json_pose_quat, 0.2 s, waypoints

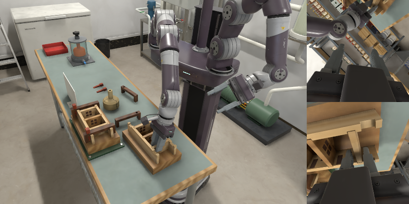R 476 185 88, 24 -5 -97, 21 98 0, 26. L 338 329 318, 71 -52 -47, 17 78 -61, 62. Base. Camera 982 615 782, -60 -55 -58, -69 72 3
{"right": {"position": [0.476, 0.185, 0.088], "rotation": [0.121, 0.102, 0.987, -0.014], "gripper": 0.026}, "left": {"position": [0.338, 0.329, 0.318], "rotation": [0.393, -0.054, 0.857, -0.329], "gripper": 0.062}, "base": [0.000, 0.000, 0.000]}

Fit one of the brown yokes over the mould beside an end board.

{"right": {"position": [0.476, 0.185, 0.096], "rotation": [0.121, 0.102, 0.987, -0.013]}, "left": {"position": [0.337, 0.329, 0.318]}}
